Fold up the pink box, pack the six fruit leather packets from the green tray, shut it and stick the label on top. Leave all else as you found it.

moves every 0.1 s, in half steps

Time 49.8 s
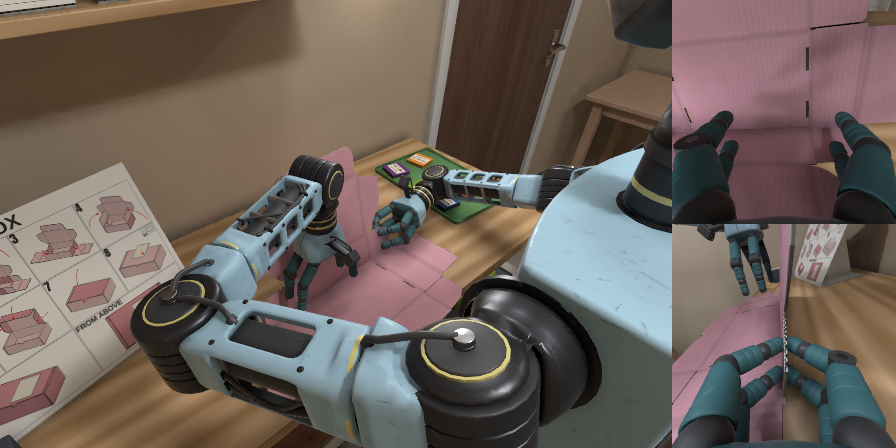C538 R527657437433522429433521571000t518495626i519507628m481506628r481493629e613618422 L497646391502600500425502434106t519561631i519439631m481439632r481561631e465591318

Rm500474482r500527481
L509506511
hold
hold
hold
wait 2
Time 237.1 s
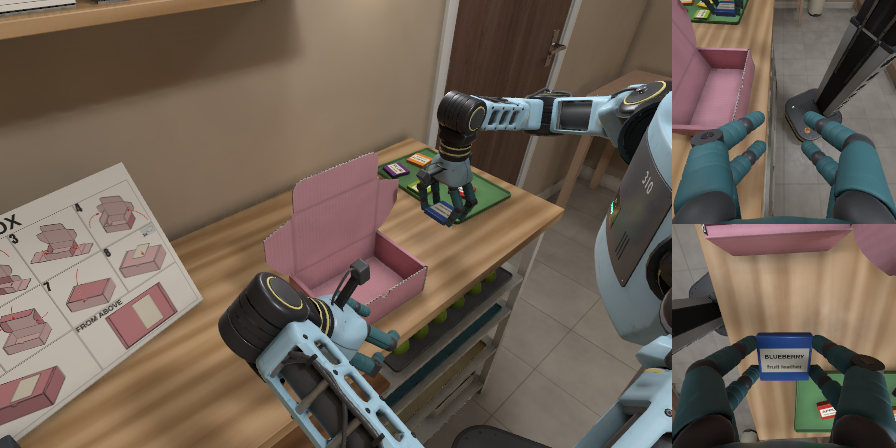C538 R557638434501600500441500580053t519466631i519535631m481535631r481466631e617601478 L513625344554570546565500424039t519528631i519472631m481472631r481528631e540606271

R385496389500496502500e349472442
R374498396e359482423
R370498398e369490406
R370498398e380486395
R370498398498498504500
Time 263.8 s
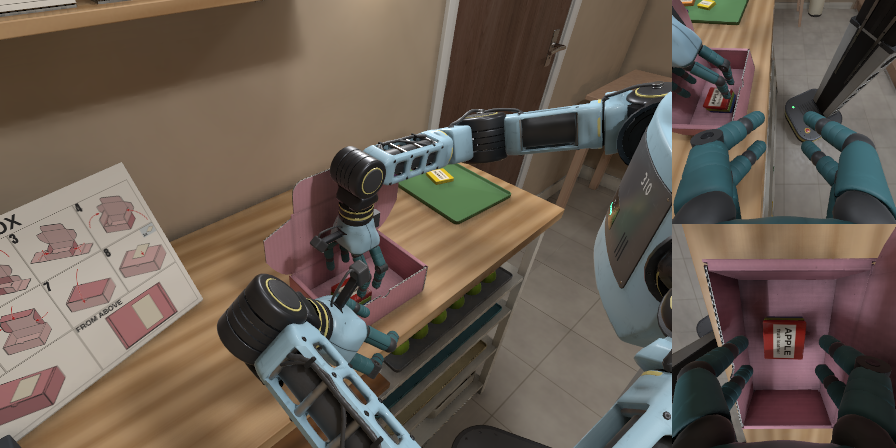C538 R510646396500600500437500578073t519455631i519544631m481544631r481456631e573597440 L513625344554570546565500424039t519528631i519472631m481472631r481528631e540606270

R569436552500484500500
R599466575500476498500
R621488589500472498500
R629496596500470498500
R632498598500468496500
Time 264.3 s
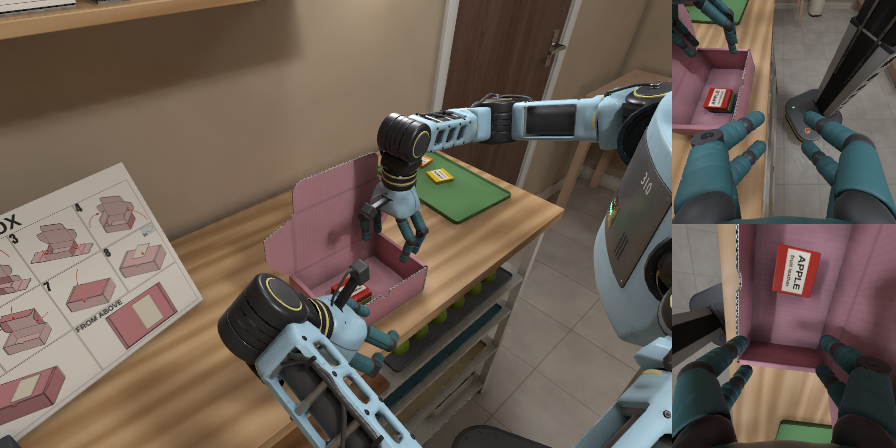C538 R531637412498600500425499566074t519455631i519545631m481545631r481455631e585597460 L513625344554570546565500424039t519528631i519472631m481472631r481528631e540606270

R634500599500468496500e618494601
R634500599500468496500
R630502600500468496500
R611502608500464496500
R588504620500458496500
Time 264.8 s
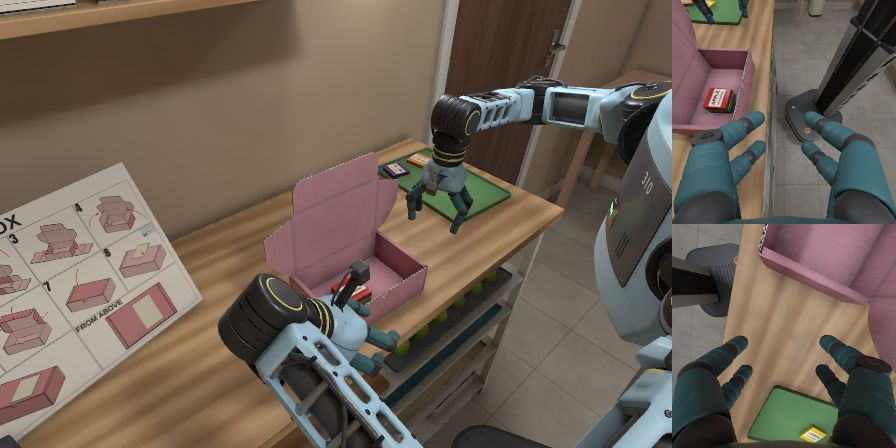C538 R554637430498600500412499548074t519455631i519545631m481545631r481455631e613595479 L513625344554570546565500424039t519528631i519472631m481472631r481528631e540606270

R558508637502450496500
R533510648502444496500
R518512657502442498500
R511512660500440498500
R511512662500440500500
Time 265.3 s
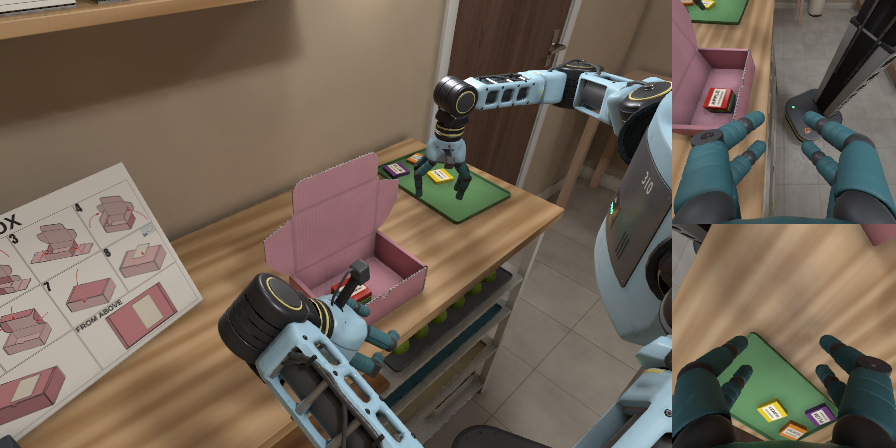C538 R561640460500600499401500512074t519455631i519545631m481545631r481455631e634587484 L513625344554570546565500424039t519528631i519472631m481472631r481528631e540606270

R509510662502440500500
R509510662502440500500
R509510660502440500500
R509512660502440500500
R509512660504440500500
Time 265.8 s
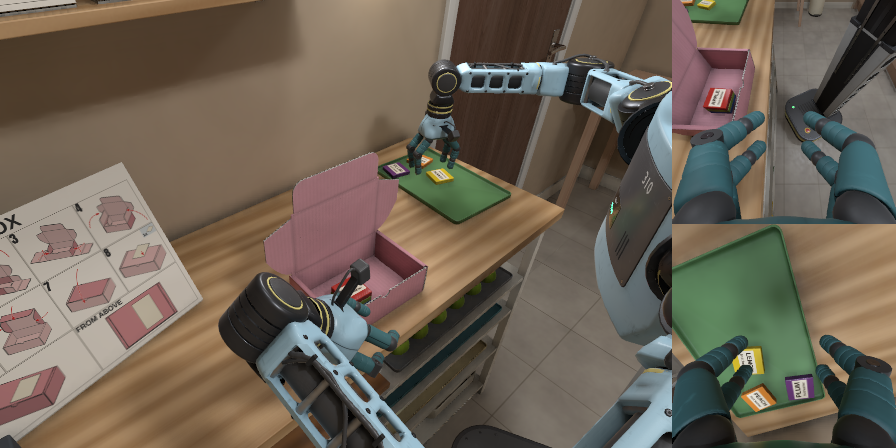C538 R563642497500600498406500465074t519455631i519545631m481545631r481455631e639585484 L513625344554570546565500424039t519528631i519472631m481472631r481528631e540606270

R507512660504440500500e464504500
R507512660504440500500
R507510660504440500500
R508510652504444500500
R507508605504460500500
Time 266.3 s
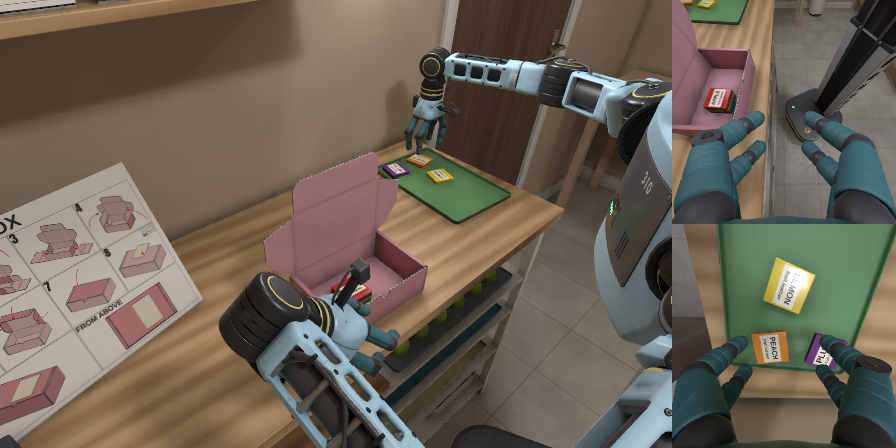C538 R564645530500600498429499430074t519455631i519545631m481545631r481455631e627587484 L513624344554570546565500424039t519528631i519472631m481472631r481528631e540606270

R504504555504478500500
hold
hold
hold
hold
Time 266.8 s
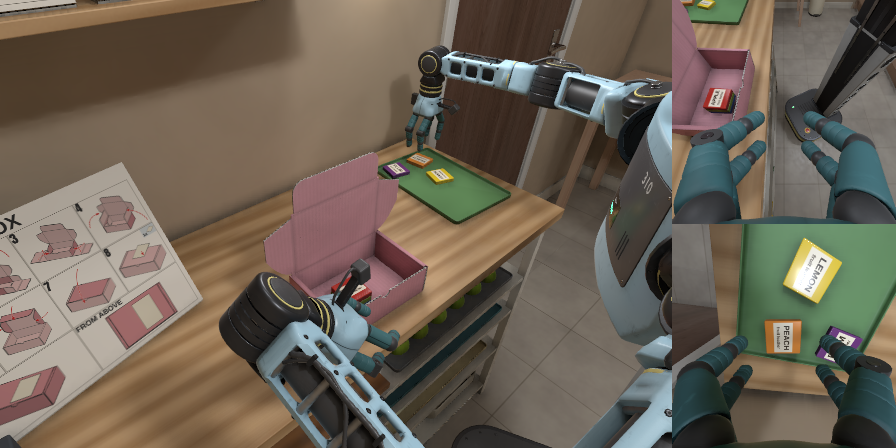C538 R565645534500600500433500425074t519455631i519545631m481545631r481455631e622587483 L513624344554570546565500424039t519528631i519472631m481472631r481528631e540606270

R502532496
R502562496
R502576496
R502570496
R502556498
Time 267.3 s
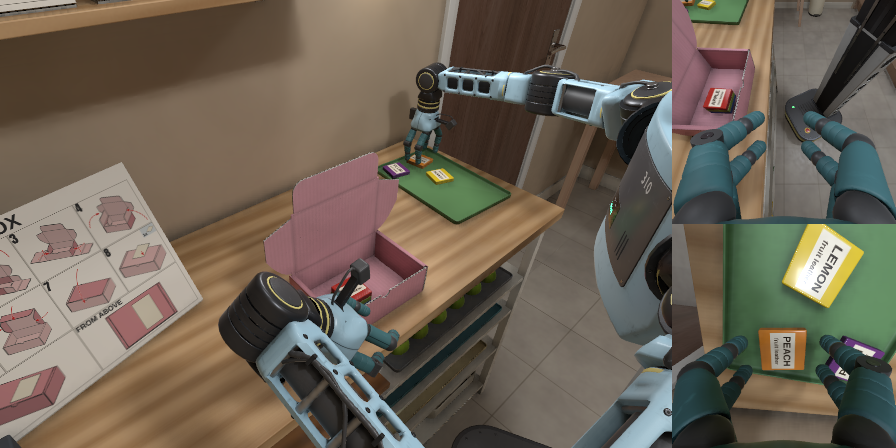C538 R565657534500600500433500426074t519455631i519545631m481545631r481455631e620591482 L513624344554570546565500424039t519528631i519472631m481472631r481528631e540606270

R502540496
R502524496
hold
R502502498
hold
Rt500506500i500496500m500496500r500504500
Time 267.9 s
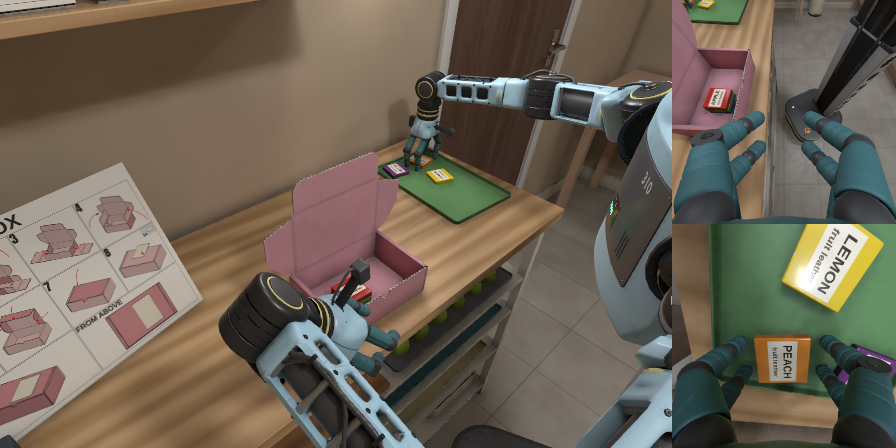C538 R565661534500600500433500426074t519455631i519545631m481545631r481455631e619593481 L513624344554570546565500424039t519528631i519472631m481472631r481528631e540606270

hold
Rt500505500i500496500m500496500r500504500
Rt500505500i500495500m500495500r500504500
Rt500505500r500504500
Rt500505500i500495500m500495500r500505500
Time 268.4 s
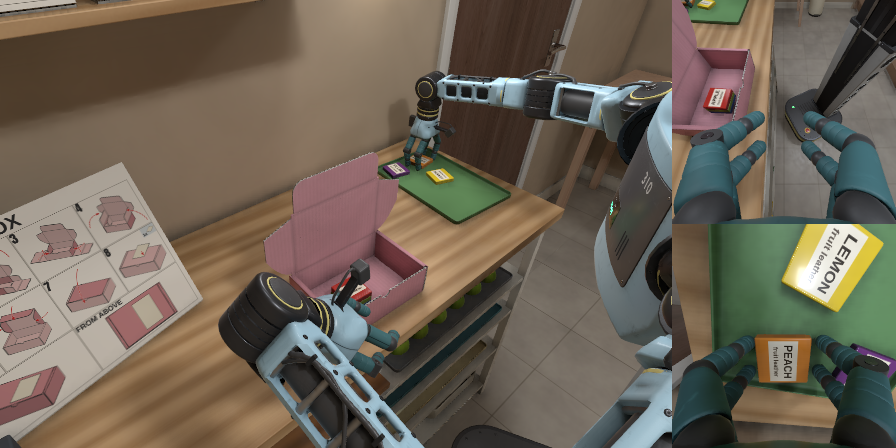C538 R565661534500600500433500426061t519463631i519540631m481540631r481460631e619593481 L513624344554570546565500424039t519528631i519472631m481472631r481528631e540606270

Rt500505500i500495500m500495500r500505500
Rt500505500i500495500m500495500r500505500
Rt499500500i500500499m500495500r500505500
Rt500499500m500500499r500505500
Rr500505500
Rt500505499i500494500m500494499r500505499
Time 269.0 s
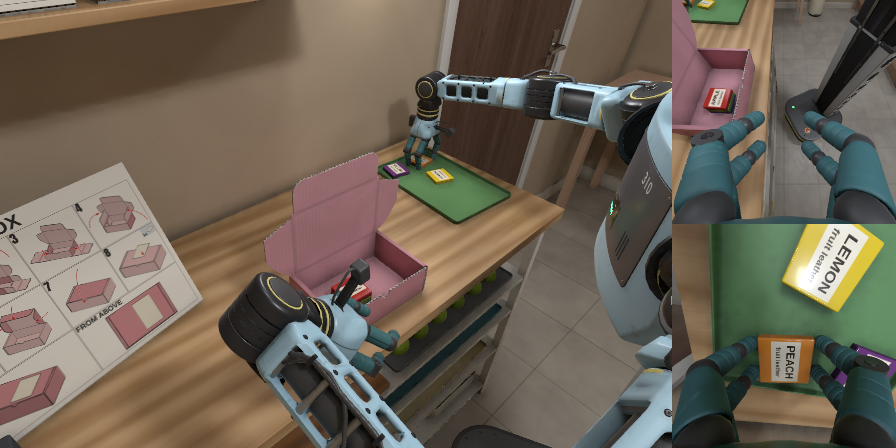C538 R565661534500600500433500426057t518466631i519539631m481537631r481464631e619593481 L513624344554570546565500424039t519528631i519472631m481472631r481528631e540606270

Rt500509499i500487499m500486499r500512498
Rt500512498i500481498m500481498r500518497
R500488498r500518497
R502466498m500483497
R502446498
R502434498
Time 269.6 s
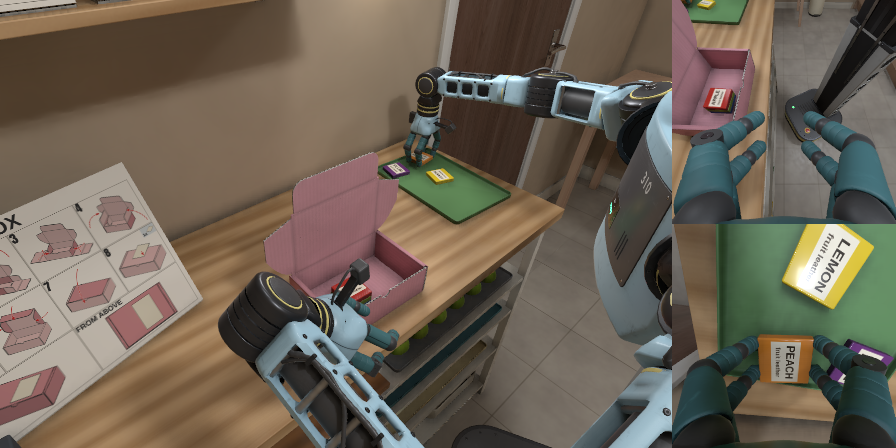C538 R565658534500600500433500426053t519468631i519537631m481535631r481466631e621591482 L513625344554570546565500424039t519528631i519472631m481472631r481528631e540606270

R502442496
R502462496
hold
hold
hold
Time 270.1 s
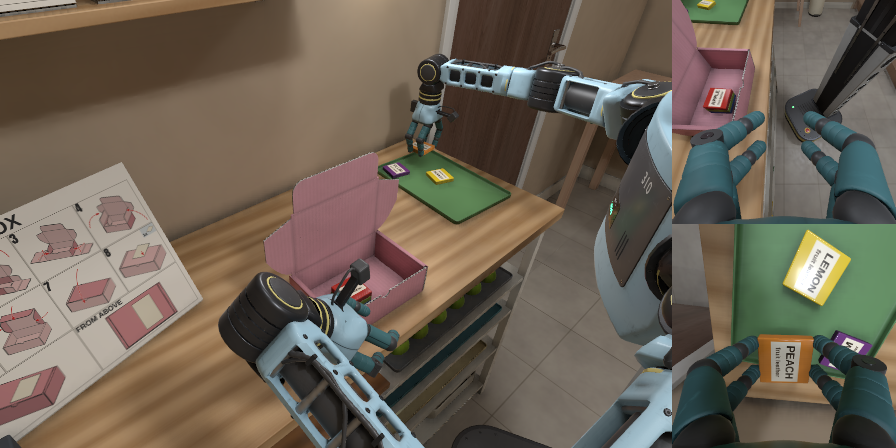C538 R565650534500600500433500426053t519468631i519537631m481535631r481466631e622589483 L513625344554570546565500424039t519528631i519472631m481472631r481528631e540606270

hold
hold
hold
R500498496
R501498494
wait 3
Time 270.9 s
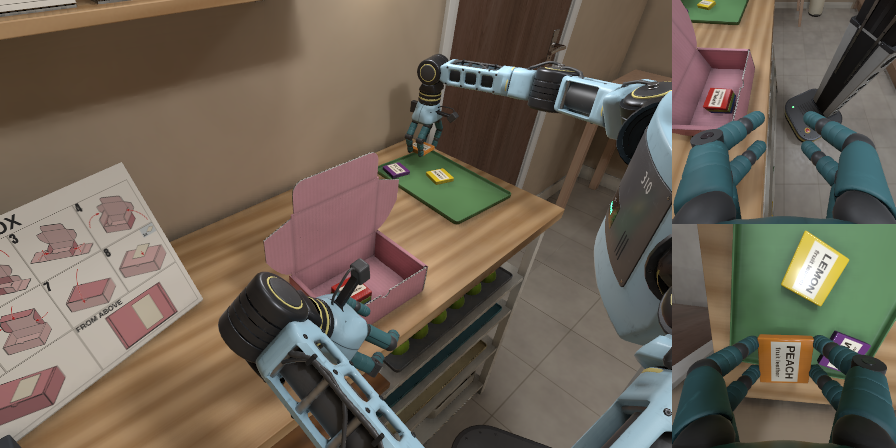C538 R565650534500600500433500426053t519468631i519537631m481535631r481466631e622589483 L513624344554570546565500424039t519528631i519472631m481472631r481528631e540606270

R500468464500504500500
R498442427500512500500e553474512
R498438383500530500500
R499456353500546500500
R499476337498558500500
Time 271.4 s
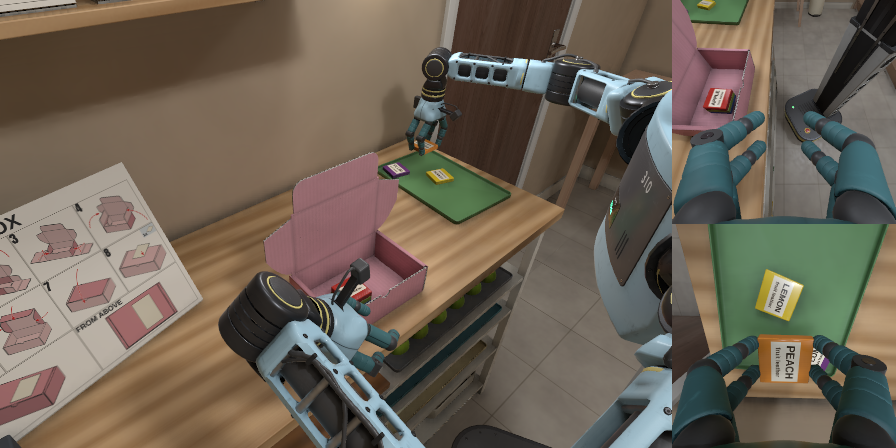C538 R564642519500600502424501435053t519468631i519537631m481535631r481466631e633585484 L513624344554570546565500424039t519528631i519472631m481472631r481528631e540606270

R496486333496562500500
R495490335496564500500
R495492335496564500500
R497492335496566500500
R497490335496566502500
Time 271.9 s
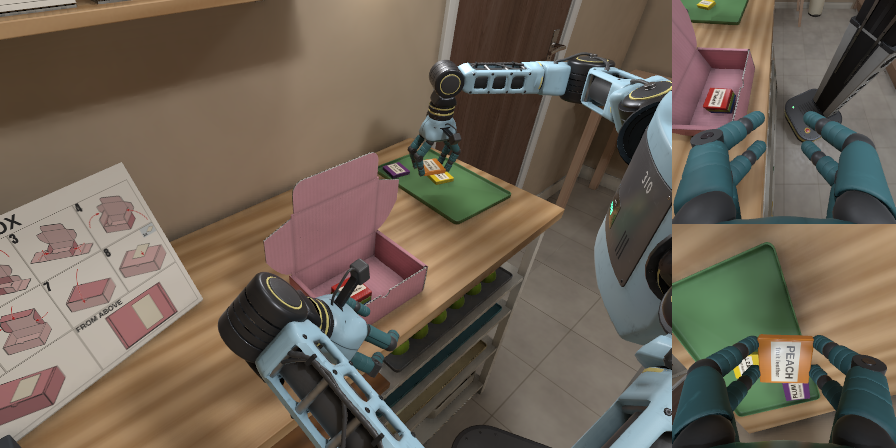C538 R562640488500600501405501470053t519468631i519537631m481535631r481466631e639584484 L513625344554570546565500424039t519528631i519472631m481472631r481528631e540606271

R497490335498566502500
R497492335498564500500
R495492335498564500500e438526495
R493492336498564500500
R485492342498564500500
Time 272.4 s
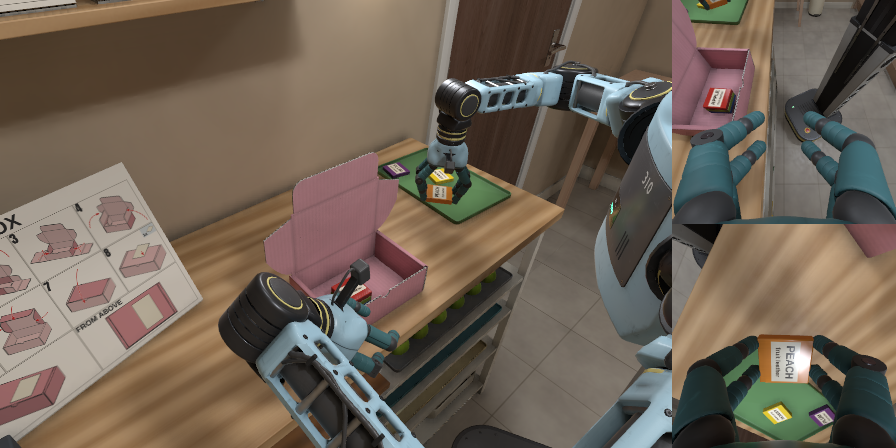C538 R561639452500600501402500521053t519468631i519537631m481535631r481466631e630589484 L513625344554570546565500424039t519528631i519472631m481472631r481528631e540606271

R470492348498562500500
R442494365498556502500
R412496380498550502500
R389498394498544502500
R378498399500542502500
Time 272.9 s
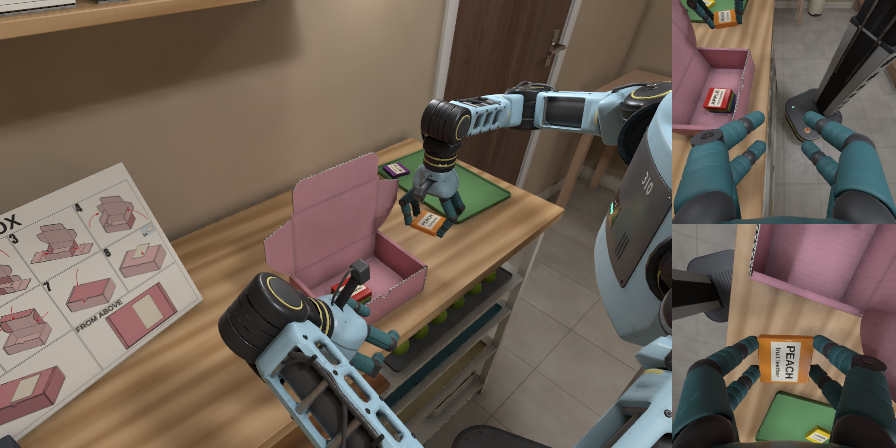C538 R547638424501600500418500557053t519468631i519537631m481535631r481466631e603597474 L513625344554570546565500424039t519528631i519472631m481472631r481528631e540606271

R376498402500542502500e374502402
R379502407500540502500e388494398
R398516421500534504500
R424536440500524504500
R455564465500514504500
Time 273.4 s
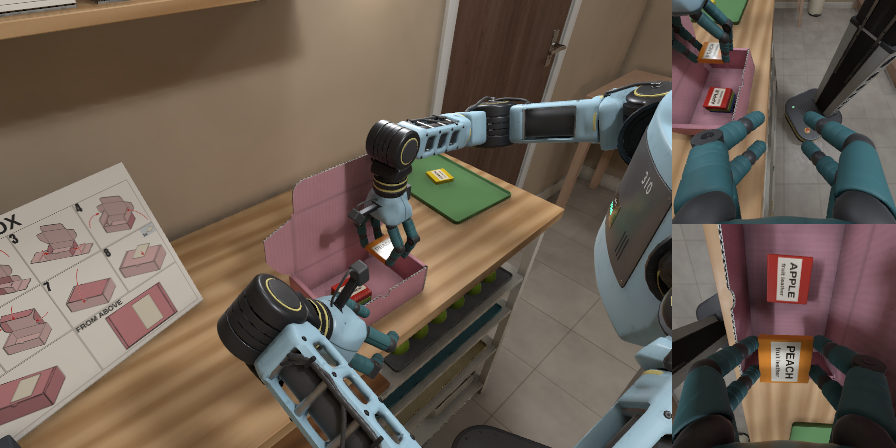C538 R524640406502600500436501576053t519468631i519537631m481535631r481466631e582598455 L513625344554570546565500424039t519528631i519472631m481472631r481528631e540606270

R479584486
R492594497
R500590502
R502574502
R504554502
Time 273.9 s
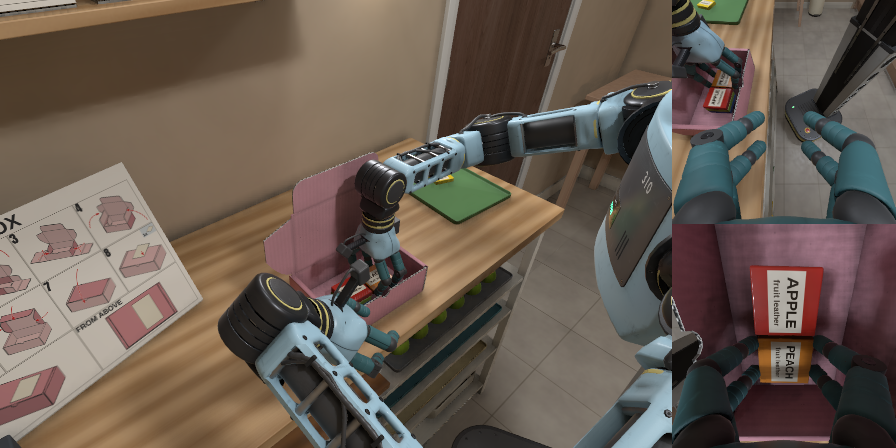C538 R521658404501600500438501578053t519468631i519537631m481535631r481466631e582604450 L513625344554570546565500424039t519528631i519472631m481472631r481528631e540606270

R502530502
R502514502t500508499i500487498m500487498r500513498
Rt500503500i500496500m500496500r500504500
Rt500499500i500501500m500501500r500499500
Rt500497500i500503500m500503500r500497500
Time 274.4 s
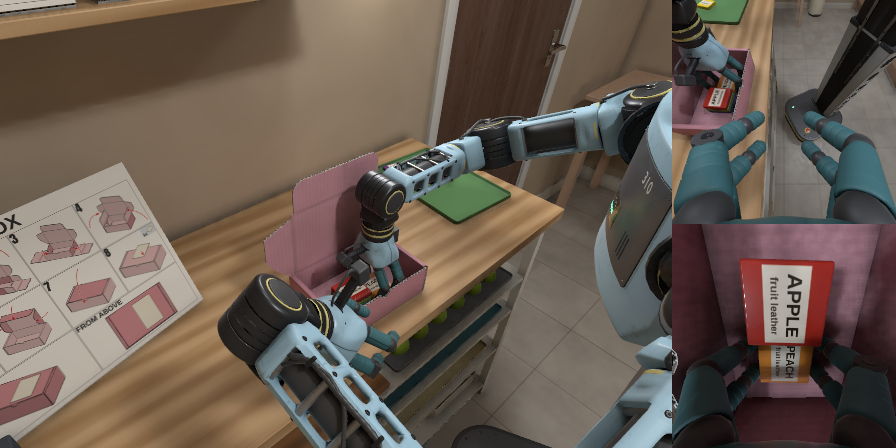C538 R521662404500600500438500578055t519467631i519538631m481536631r481465631e583606450 L513625344554570546565500424039t519528631i519472631m481472631r481528631e540606270

Rt500495500i500505500m500505500r500495500
Rt500490500i500508500m500508500r500491500
Rt500492500i500504500m500509500r500491500
Rt500496500i500501500r500492500
Rm500502500r500498500
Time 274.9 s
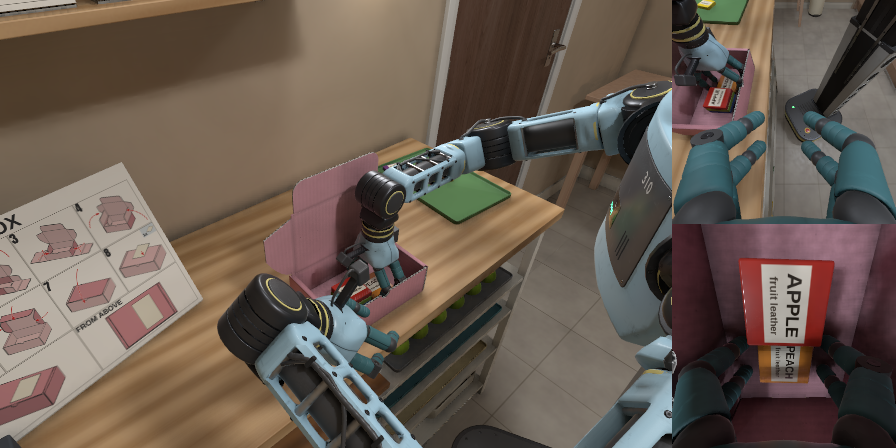C538 R521662404500600500438500578071t519457631i519544631m481546631r481455631e583606450 L513625344554570546565500424039t519528631i519472631m481472631r481528631e540606270

Rm500498500r500501500
hold
hold
Rr500501500
R504498502m500499500
R504500504
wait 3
R504458502r500501500e493480507
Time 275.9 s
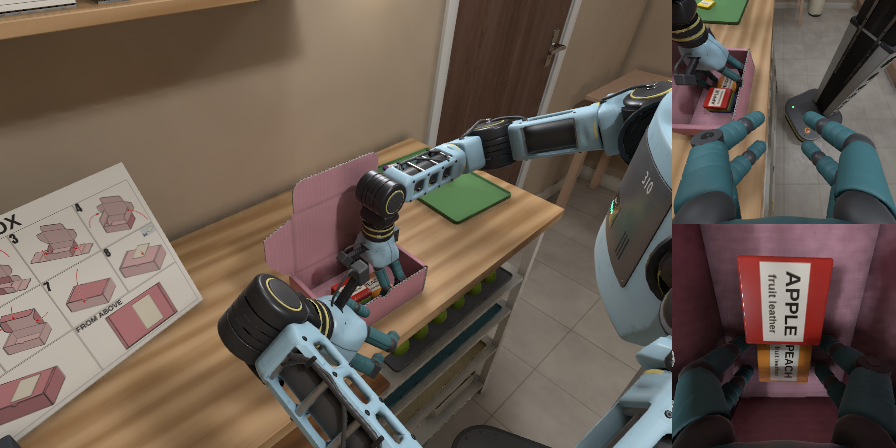C538 R521662405500600500438500578070t519457631i519543631m481543631r481456631e583606450 L513625344554570546565500424039t519528631i519472631m481472631r481528631e540606270

R504418502e489464513
R504384502
R511380507t500498500i500502500m500502500r500498500
R535402526500502500500
R563432547500504500500e536480558
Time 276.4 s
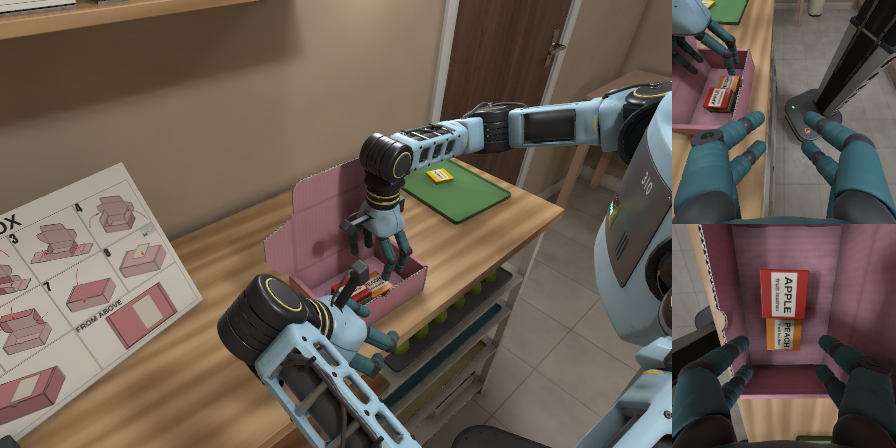C538 R522643406499600500438500578073t519456631i519544631m481544631r481456631e582599454 L513625344554570546565500424039t519528631i519472631m481472631r481528631e540606270

R595462570500506498500e565476585
R616482585500506498500e592480598
R629494594500506498500e613486596
R633500594500508496500e627488590
R626500600500508496500e636480579
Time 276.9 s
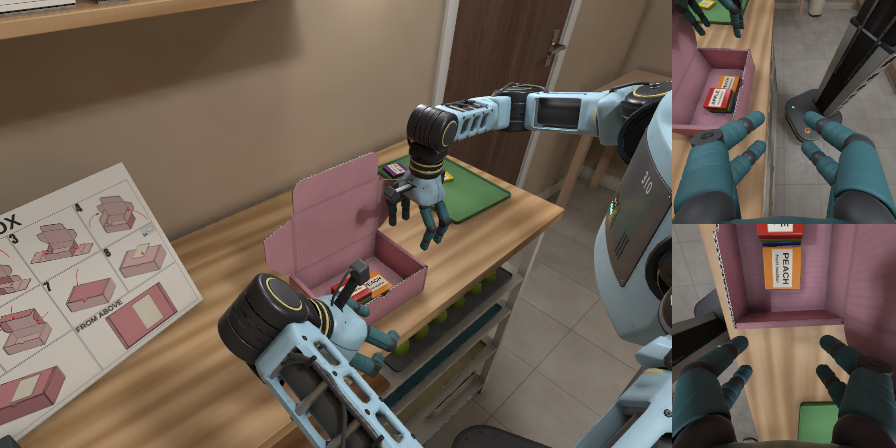C538 R542638420498600500441499581074t519455631i519545631m481545631r481455631e601595473 L513625344554570546565500424039t519528631i519472631m481472631r481528631e540606270

R616502605500508496500
R592506620500510496500
R570510634500510496500
R551512646500512498500
R540514653500512498500
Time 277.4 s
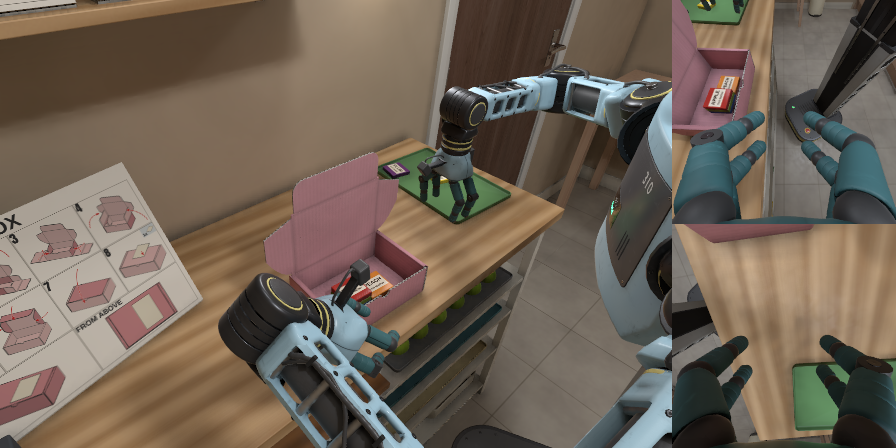C538 R562639447500600499447500585074t519455631i519545631m481545631r481455631e630589484 L513624344554570546565500424039t519528631i519472631m481472631r481528631e540606270

R534514656502512498500
R532514656502512498500
R532514656502512500500
R532514656502512500500
R532514656502512500500
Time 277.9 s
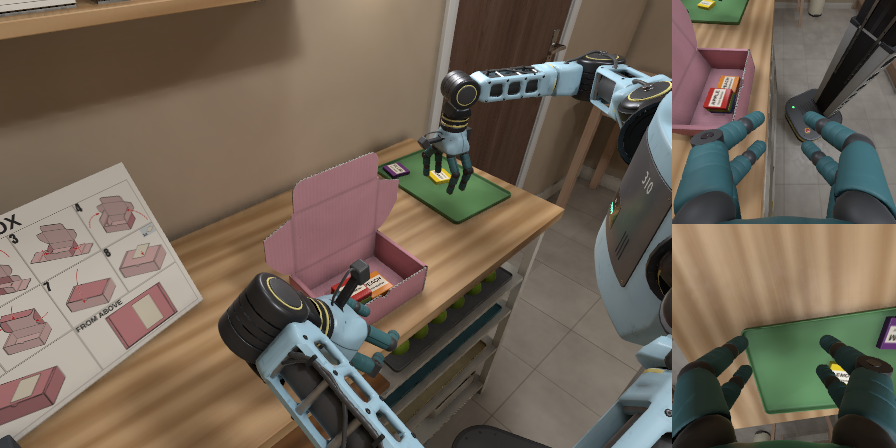C538 R569643479500600499454501589074t519455631i519545631m481545631r481455631e645582484 L513625344554570546565500424039t519528631i519472631m481472631r481528631e540606271

R530514656502514500500
R530514656502514500500
R529514648504512500500
R521510605504508500500
R512504556
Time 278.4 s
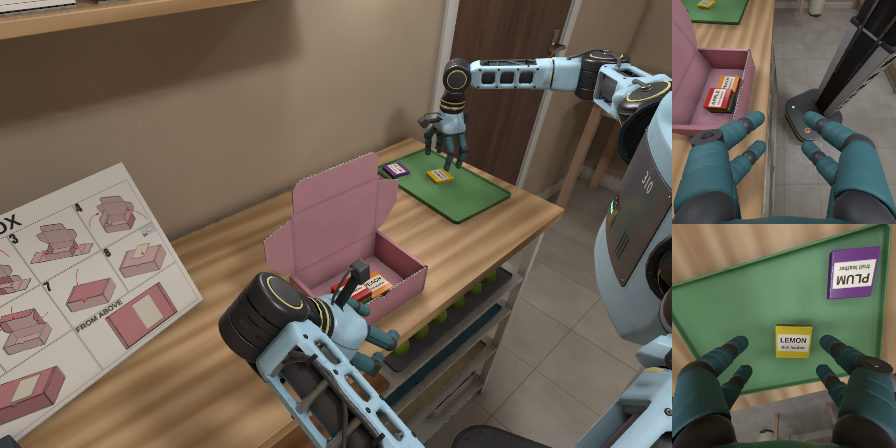C538 R574646510500600499462501593074t519455631i519545631m481545631r481455631e646582484 L513624344554570546565500424039t519528631i519472631m481472631r481528631e540606270

hold
R502498502
hold
hold
hold
hold
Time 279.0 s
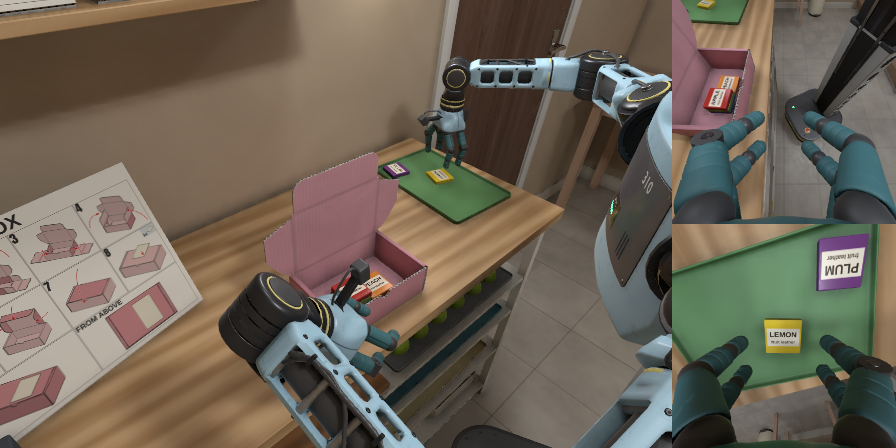C538 R575646513500600500463500593074t519455631i519545631m481545631r481455631e646582484 L513624344554570546565500424039t519528631i519472631m481472631r481528631e540606271

R500498496
hold
R500498496
hold
hold
R500530498500502500500
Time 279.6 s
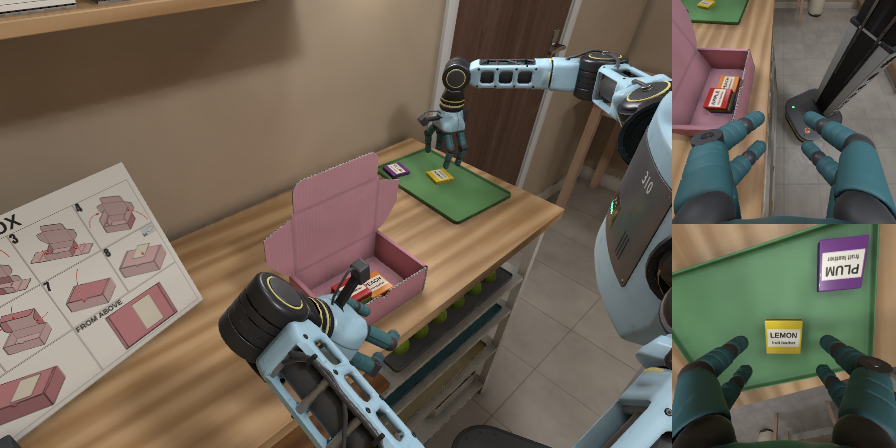C538 R575646512500600500463500593074t519455631i519545631m481545631r481455631e645582484 L513624344554570546565500424039t519528631i519472631m481472631r481528631e540606271

R500560498
R502576496
R502570496
R502554498
R502538498
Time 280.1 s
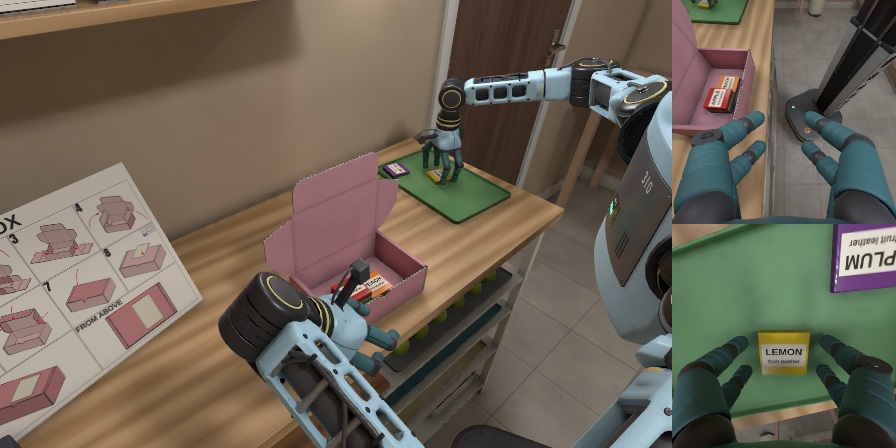C538 R575659512501600500464500593074t519455631i519545631m481545631r481455631e643586484 L513624344554570546565500424039t519528631i519472631m481472631r481528631e540606271

R502524498
hold
hold
hold
Rt500505500i500495500m500495500r500505500
hold
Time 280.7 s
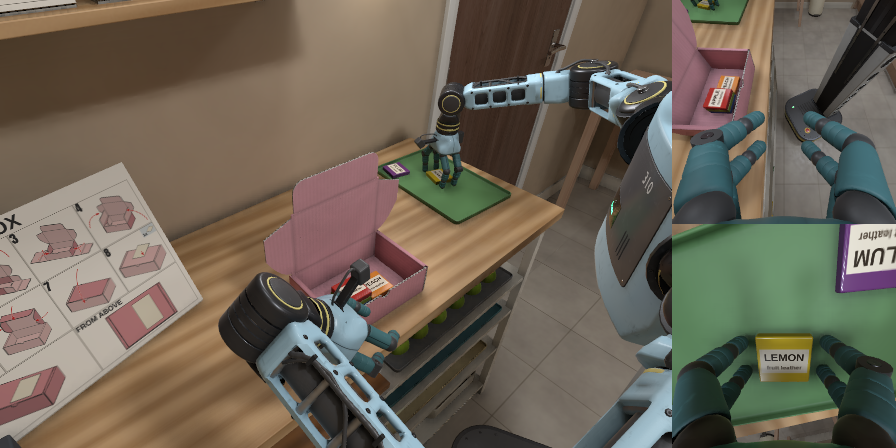C538 R575661512500600500464500593073t519456631i519545631m481544631r481455631e643586484 L513625344554570546565500424039t519528631i519472631m481472631r481528631e540606271

Rt500505500i500495500m500495500
Rt500505500i500495500m500495500r500505500
Rt500505500i500495500m500495500r500505500
Rt500505500i500495500m500495500r500505500
Rt500505500i500495500m500495500r500505500
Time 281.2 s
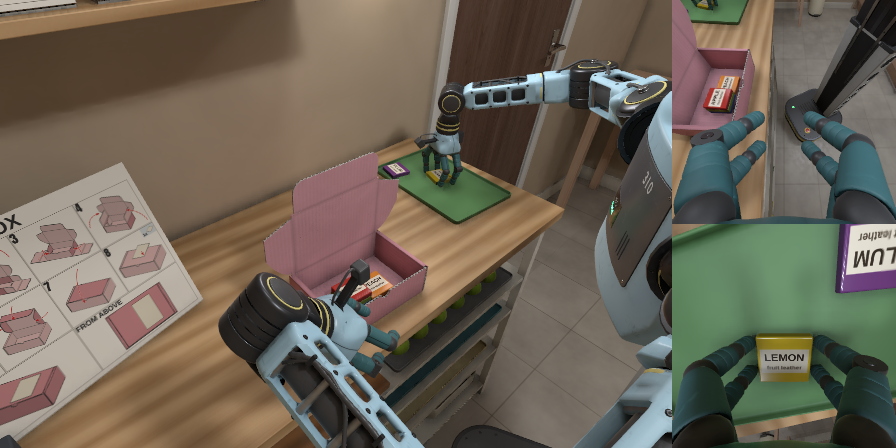C538 R575661512500600500464500593057t519464631i519537631m481537631r481462631e643586484 L513625344554570546565500424039t519528631i519472631m481472631r481528631e540606271

Rt500505500i500495500m500495500r500505500
Rt500500501i500499500m500495500r500505500
Rt500499500m500500499r500501500
Rt500504499i500493499m500494499r500506499
Rt500509498i500486498m500487498r500513498
R502496498t500513498i500481497m500482497r500518497
R502478498
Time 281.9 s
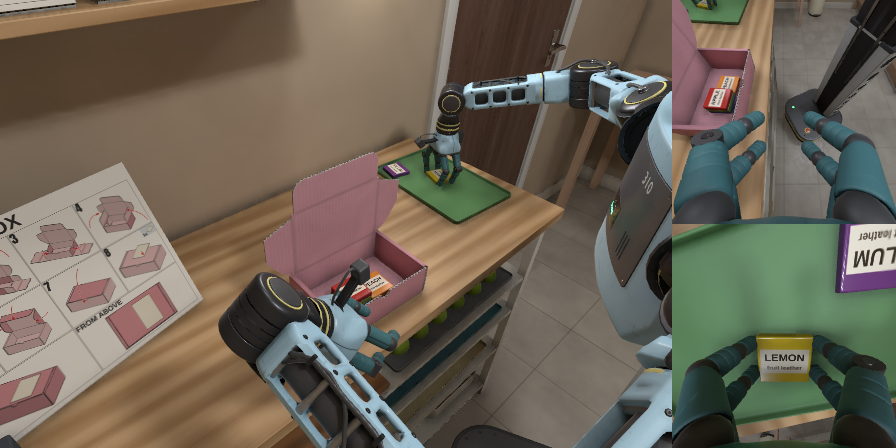C538 R575661512500600500464500593053t519466630i519535631m481535631r481466631e643586484 L513625344554570546565500424039t519528631i519472631m481472631r481528631e540606271

R502456498
R500440498m500482497
R502436498
R502452498
hold
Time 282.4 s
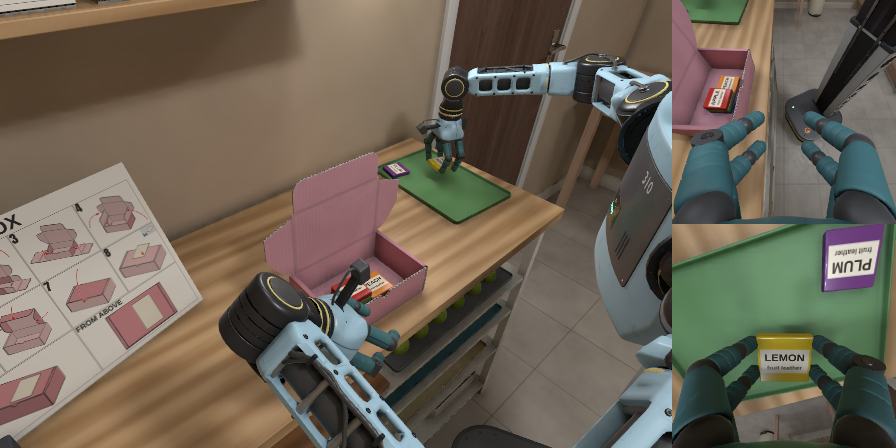C538 R575651512500600500464500593053t519467631i519535631m481535631r481466631e645583484 L513624344554570546565500424039t519528631i519472631m481472631r481528631e540606270

R500490498
hold
hold
hold
R496468463
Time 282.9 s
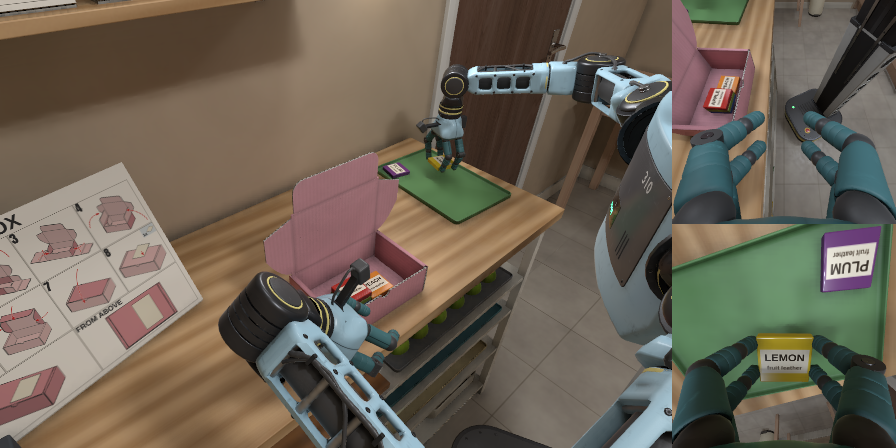C538 R575650512500600500464500593053t519467631i519535631m481535631r481466631e645583484 L513624344554570546565500424039t519528631i519472631m481472631r481528631e540606271

R490442427500498500500
R482438385500494500500
R477454357500490500500
R474474342498488500500
R473484336498486500500
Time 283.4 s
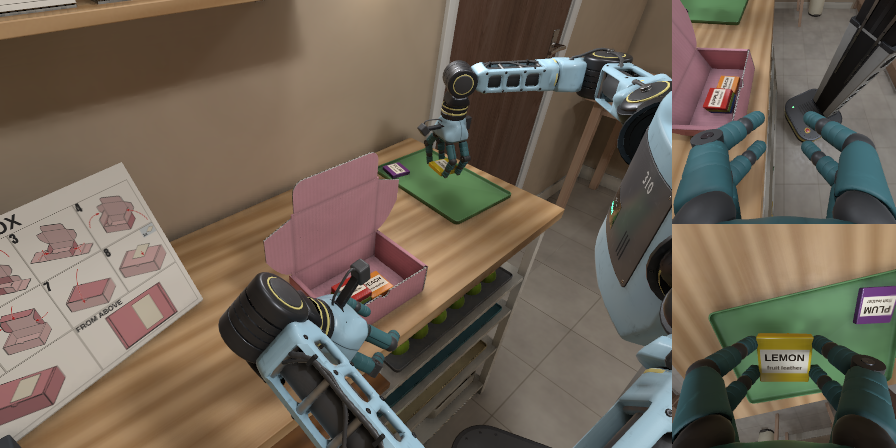C538 R570641487500600501459499591053t519467631i519535631m481535631r481466631e647581484 L513624344554570546565500424039t519528631i519472631m481472631r481528631e540606271

R473488336498486500500e461518504
R473490336498486500500e445522504
R473490336498486500500
R475490336498486500500
R473490338498486500500
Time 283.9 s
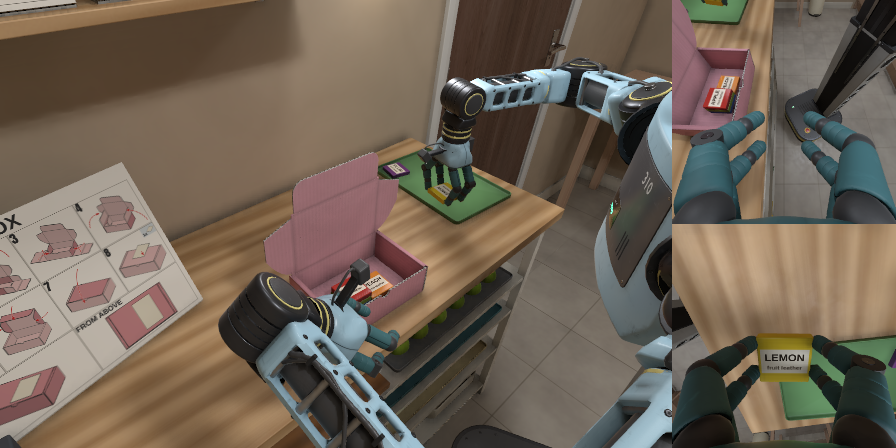C538 R564639454500600501450499587053t519467631i519535631m481535631r481466631e636586484 L513625344554570546565500424039t519528631i519472631m481472631r481528631e540606271

R466490342498486500500
R447492354498486500500
R425494367498488500500
R404496383498490500500
R387496394500492502500
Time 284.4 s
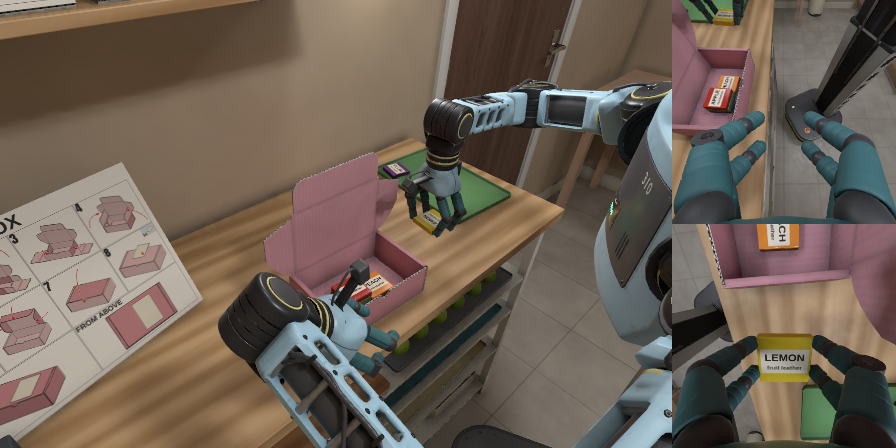C538 R552638428501600500443501582053t519467631i519535631m481535631r481466631e609596477 L513625344554570546565500424039t519528631i519472631m481472631r481528631e540606271

R376498398500492502500
R376500402500492502500e375496404
R385506411500492504500
R401518425500494504500
R433544449500496504500
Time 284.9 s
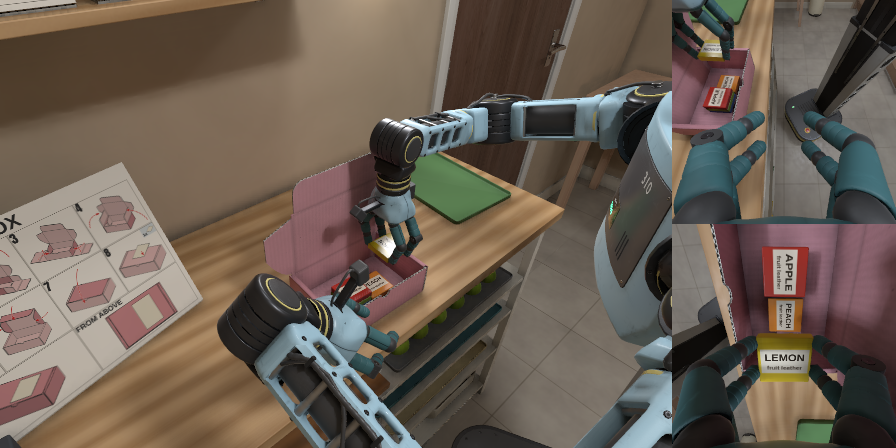C538 R525640408502600500439501579053t519467631i519535631m481535631r481466631e584596458 L513625344554570546565500424039t519528631i519472631m481472631r481528631e540606270

R461570472
R483586490
R494588499
R500574504
R504554504
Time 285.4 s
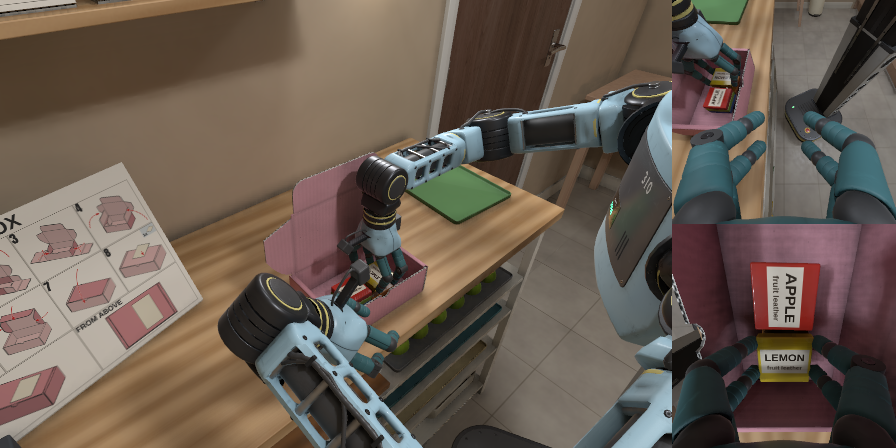C538 R521655405501600500438500579053t519467631i519535631m481535631r481466631e582602452 L513625344554570546565500424039t519528631i519472631m481472631r481528631e540606270

R504532504
Rt500508499i500487498m500487498r500512498
Rt500503500i500495500m500496500r500504500
Rt500499500i500501500m500501500r500499500
Rt500497500i500503500m500503500r500497500
Rt500495500i500505500m500505500r500495500
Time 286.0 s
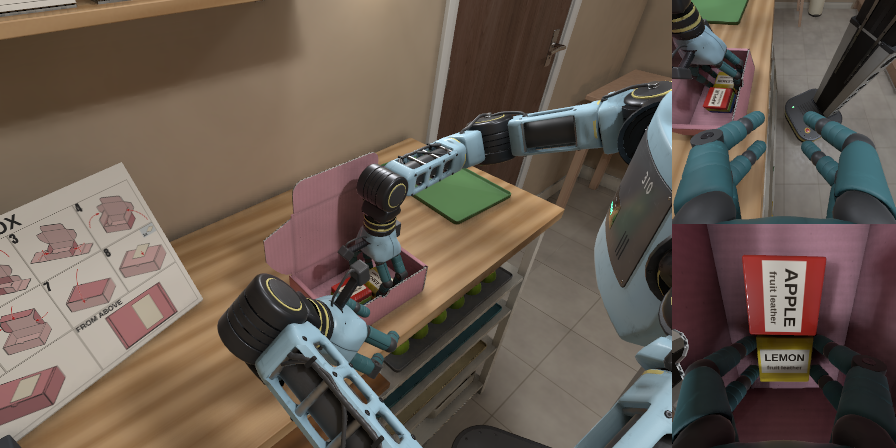C538 R522659405500600500438500579057t519465631i519537631m481537631r481464631e582604452 L513625344554570546565500424039t519528631i519472631m481472631r481528631e540606270

Rt500491500i500508500m500508500r500492500
Rt500494500i500505500m500505500r500494500
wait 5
R504500502
hold
hold
hold
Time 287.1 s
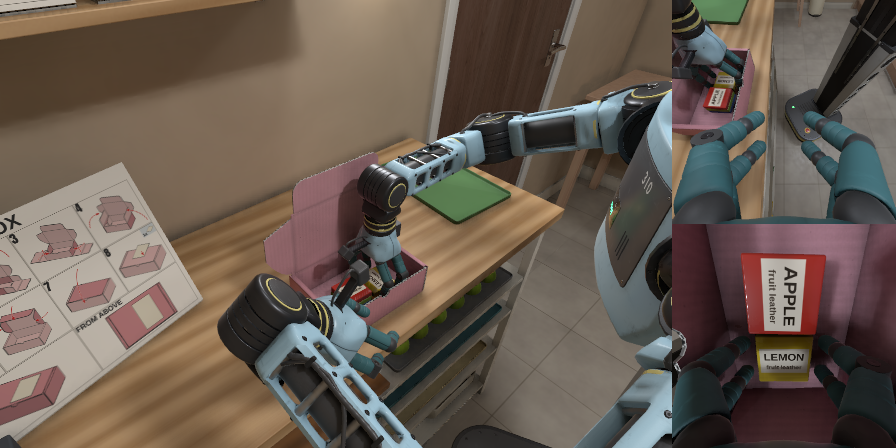C538 R522659405500600500438500579070t519457631i519543631m481543631r481457631e583604452 L513625344554570546565500424039t519528631i519472631m481472631r481528631e540606270

R504456502
R504414502t500501500i500498500m500499500r500501500e489464511
R509388507t500505500i500493500m500493500r500507500e490452519
R523390514500496500500t500501500i500499500m500499500r500501500
R554418538500486500500i500500501r500501500
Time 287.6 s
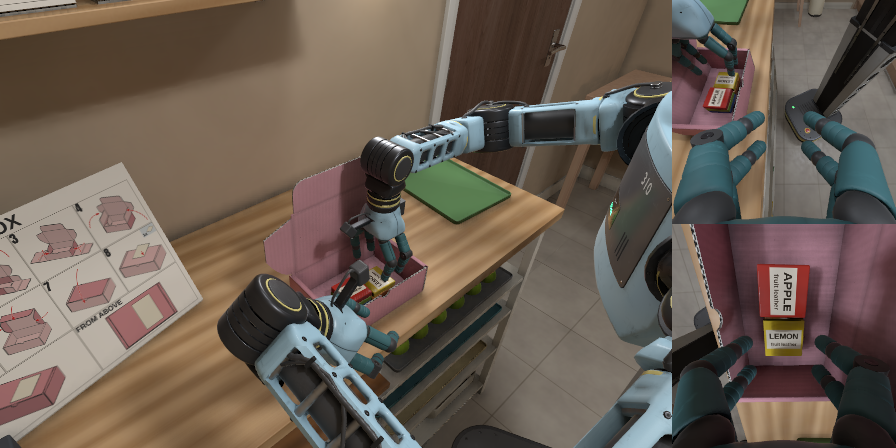C538 R523644406500600500438500578063t519460631i519540631m481539631r481460631e582598455 L513625344554570546565500424039t519528631i519472631m481472631r481528631e540606270

R588452562500476498500t500499500i500501500m500502500r500498500
R614478582500470498500r500499500
R629492594500468498500
R632498598500466498500
R630500600500466496500
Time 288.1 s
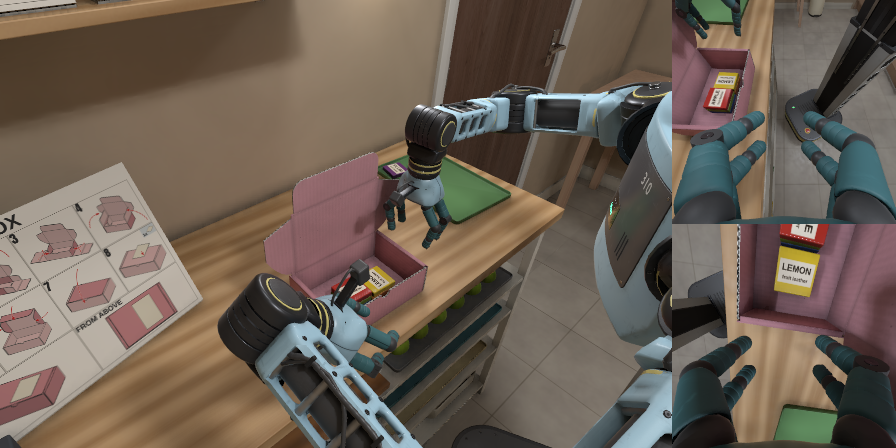C538 R544638422499600500424499565066t519459631i519541631m481541631r481459631e600596473 L513625344554570546565500424039t519528631i519472631m481472631r481528631e540606270

R607502608500462496500
R576506619500458496500
R536510635500452496500e601460535
R504512649502448498500
R485512657502446498500
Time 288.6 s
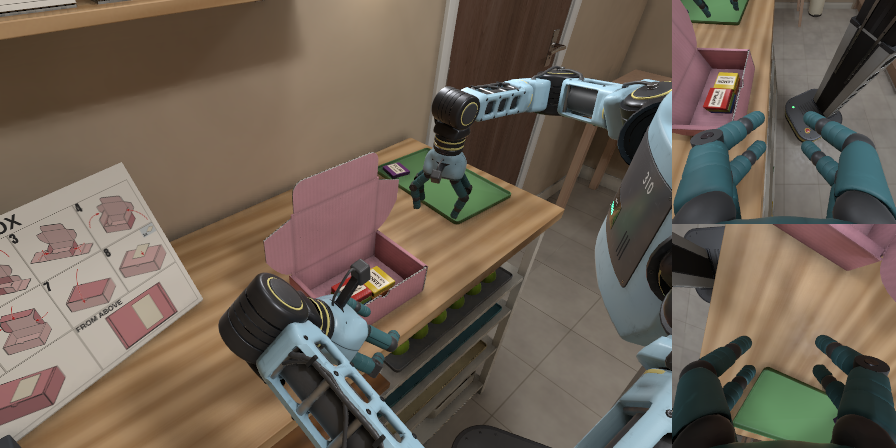C538 R557639447500600499408500538066t519459631i519541631m481541631r481459631e625590483 L513624344554570546565500424039t519528631i519472631m481472631r481528631e540606270

R479512661502446500500
R477514660502446500500
R477514660502446500500
R475514660502446500500
R475514660502446500500
